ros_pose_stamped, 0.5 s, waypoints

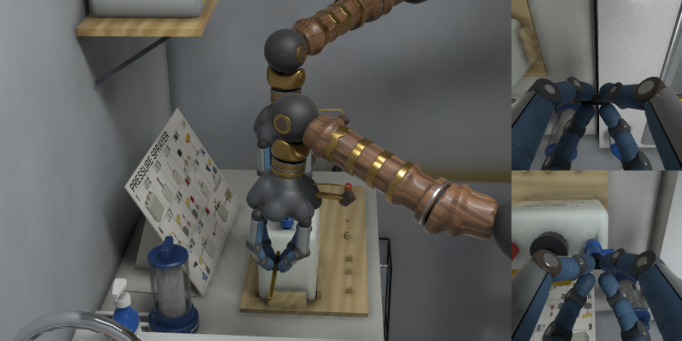R 557 361 275, -3 6 -100, 36 93 5, 14, tips 0 -16 179, 17 0 179, 0 17 180, -16 0 179. L 475 542 236, 11 5 -99, -93 35 -8, 17, tips 0 18 178, 18 0 178, -1 -18 178, -19 -1 178. Base. Camera -191 1672 1084, 47 -76 -45, -86 -52 -3
right_pose: {position: {x: 0.5565, y: 0.3606, z: 0.2755}, orientation: {x: -0.183, y: -0.982, z: -0.028, w: 0.020}}
right_gripper: {position: 0.0137}
right_thumb: {thumb_x: 0.0000, thumb_y: -0.0162, thumb_z: 0.1787}
right_index: {index_x: 0.0175, index_y: 0.0004, index_z: 0.1794}
right_middle: {middle_x: -0.0004, middle_y: 0.0170, middle_z: 0.1796}
right_ring: {ring_x: -0.0164, ring_y: 0.0003, ring_z: 0.1787}
left_pose: {position: {x: 0.4748, y: 0.5422, z: 0.2355}, orientation: {x: -0.569, y: 0.820, z: -0.009, w: 0.059}}
left_gripper: {position: 0.0171}
left_thumb: {thumb_x: 0.0000, thumb_y: 0.0184, thumb_z: 0.1782}
left_index: {index_x: 0.0181, index_y: 0.0005, index_z: 0.1783}
left_middle: {middle_x: -0.0008, middle_y: -0.0183, middle_z: 0.1780}
left_ring: {ring_x: -0.0185, ring_y: -0.0006, ring_z: 0.1783}
base: {forward: 0.0000, left: 0.0000, turn_left: 0.000}

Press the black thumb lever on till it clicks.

right_pose: {position: {x: 0.5563, y: 0.3618, z: 0.2767}, orientation: {x: -0.183, y: -0.982, z: -0.028, w: 0.020}}
right_gripper: {position: 0.0463}
right_thumb: {thumb_x: 0.0000, thumb_y: -0.0337, thumb_z: 0.1786}
right_index: {index_x: 0.0340, index_y: 0.0004, index_z: 0.1788}
right_middle: {middle_x: -0.0004, middle_y: 0.0344, middle_z: 0.1790}
right_ring: {ring_x: -0.0337, ring_y: 0.0003, ring_z: 0.1785}
left_pose: {position: {x: 0.4751, y: 0.5423, z: 0.2353}, orientation: {x: -0.569, y: 0.820, z: -0.009, w: 0.059}}
left_gripper: {position: 0.0023}
left_thumb: {thumb_x: -0.0010, thumb_y: 0.0145, thumb_z: 0.1762}
left_index: {index_x: 0.0130, index_y: -0.0037, index_z: 0.1756}
left_middle: {middle_x: 0.0034, middle_y: -0.0136, middle_z: 0.1756}
left_ring: {ring_x: -0.0127, ring_y: 0.0042, ring_z: 0.1754}
